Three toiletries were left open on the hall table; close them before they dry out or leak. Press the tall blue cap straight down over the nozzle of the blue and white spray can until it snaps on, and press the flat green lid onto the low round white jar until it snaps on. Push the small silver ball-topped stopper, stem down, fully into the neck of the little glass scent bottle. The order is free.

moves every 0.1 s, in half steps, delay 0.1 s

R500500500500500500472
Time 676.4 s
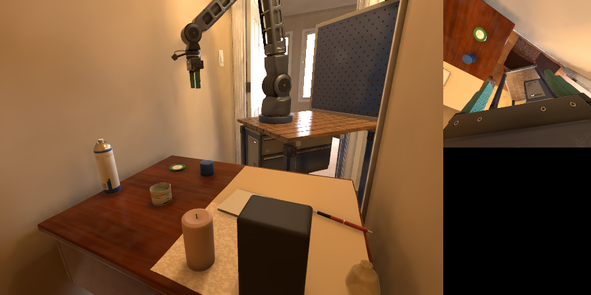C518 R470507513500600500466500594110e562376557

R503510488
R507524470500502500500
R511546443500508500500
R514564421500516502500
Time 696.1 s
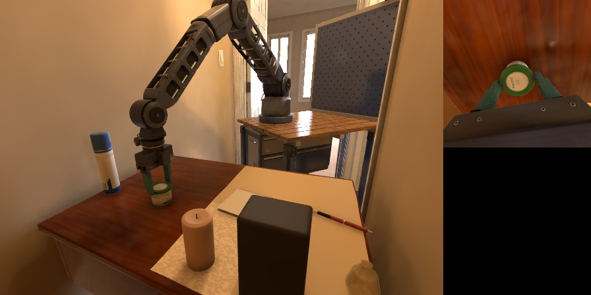C518 R451579396500600500543500590071e512441471

hold
hold
hold
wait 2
R510480496500498500500
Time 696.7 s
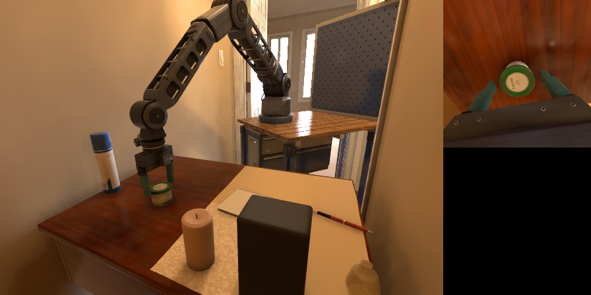C518 R451579396500600500543500590094e512441471

R521460487500494500500e512476509
R552450467500484500500
R580456452500474500500
R601468441500462500500
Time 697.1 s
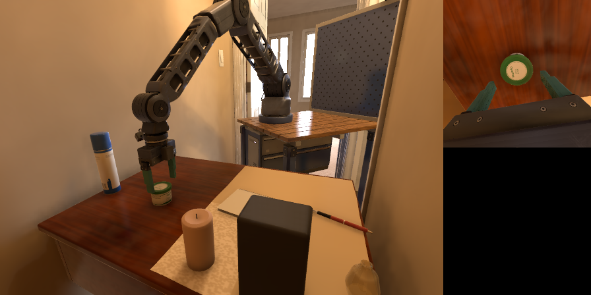C518 R456573393500600500538500593094e514438472

R605478439500456500460
R597486441500454500460
R593492443500454500460
R588494448500454500500
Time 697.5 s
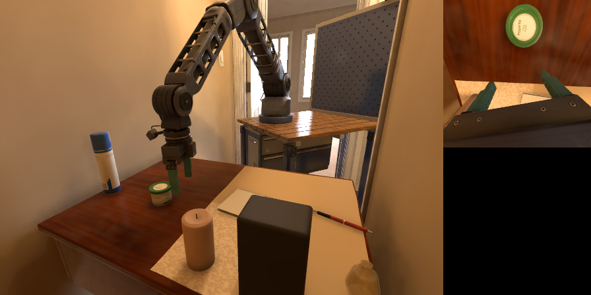C518 R472569384500600500516500599094e522434470

R586496448500454500469
R584498450500454500500
R582500450500454500500
R586500450500454500500
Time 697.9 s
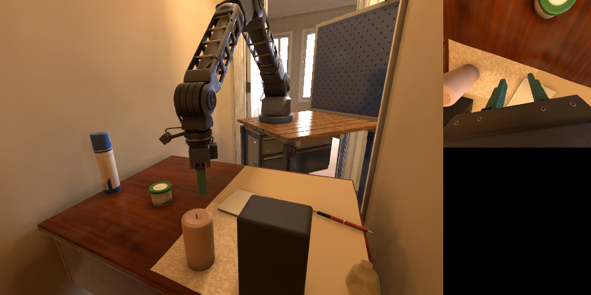C518 R489569374500600500484500599044e527435467

R584500450500454500500
R588502450500454500500
R590506447500454500500
R597508443500454500500
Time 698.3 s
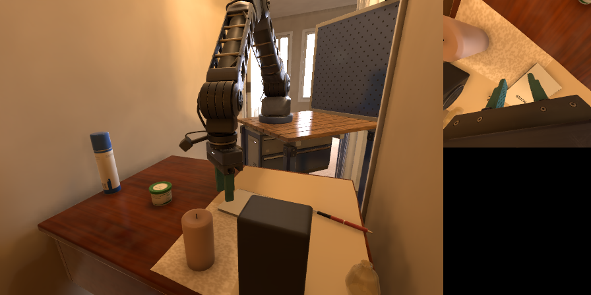C518 R504569365500600500457500590044e532436463

R601512439500456500500
R609516435500460500500
R603520437500466500500
R588524450500478500500
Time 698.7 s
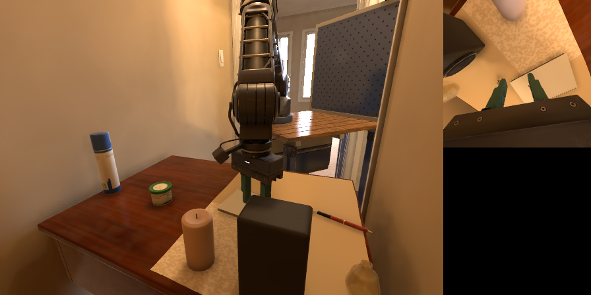C518 R522571354500600500435500576044e538441457

R562526463
R533518480
hold
hold
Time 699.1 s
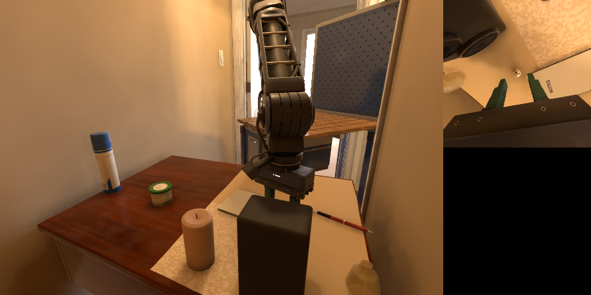C518 R533575348500600500430500571044e543447452

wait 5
R498500500
hold
hold
R498522502
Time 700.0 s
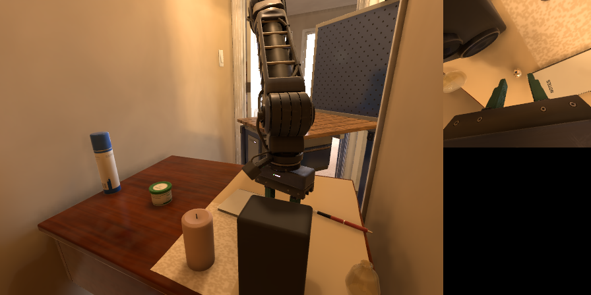C518 R533575348500600500430500571044e543447452

R498544502
R498558502
R500550500
R500532500
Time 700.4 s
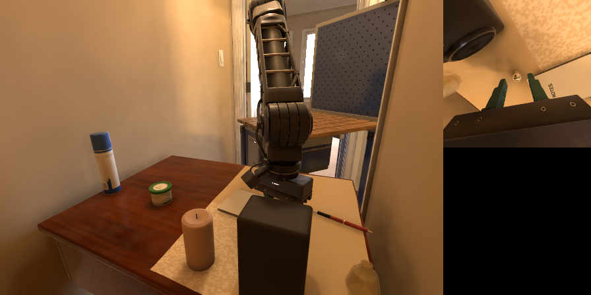C518 R532581348500600500430500571044e543450450

R500518500500500500460
R500508500500500500460
R500504500500500500460
R500502500
